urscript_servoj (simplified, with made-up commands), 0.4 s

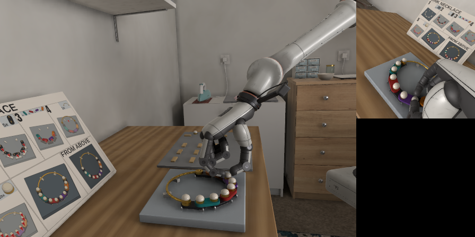R joints 3 -2 123 19 25 -22, 597 47 40, 2 21 -98, 100 -6 1, 3, tips 24 49 154, 26 81 156, 9 64 89, -14 61 79, -31 60 72. Torso joints 343. Base. Camera 812 626 334, -17 -96 -22, -98 18 -6
servoj([0.0505, -0.0265, 2.1538, 0.3320, 0.4444, -0.3876])
rq_move(250)
set_thumb([0.024, 0.049, 0.154])
set_index([0.026, 0.081, 0.156])
set_middle([0.009, 0.064, 0.089])
set_ring([-0.014, 0.061, 0.079])
set_little([-0.031, 0.060, 0.072])
set_torso([0.343])
set_base([0.000, 0.000, 0.0000])

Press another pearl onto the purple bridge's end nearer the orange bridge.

servoj([0.0494, -0.0221, 2.1586, 0.3345, 0.4392, -0.3881])
rq_move(255)
set_thumb([0.025, 0.060, 0.150])
set_index([0.028, 0.071, 0.152])
set_middle([0.009, 0.064, 0.088])
set_little([-0.030, 0.059, 0.073])
set_torso([0.342])
